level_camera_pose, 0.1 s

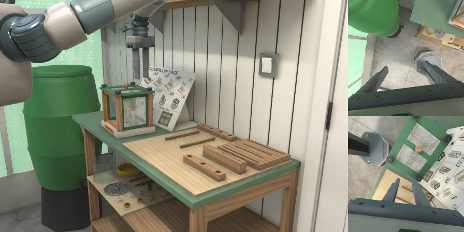R -139 184 1326, 0 100 1, 57 -1 82, 44. L -772 118 1492, 0 100 0, 86 0 -52, 128. Base. Camera 456, 0 26 96, 100 0 0
R465546582500600501557499582044 L307529623500600500586500448128 B500500500

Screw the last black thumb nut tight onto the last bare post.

R459535570500600500557500582044
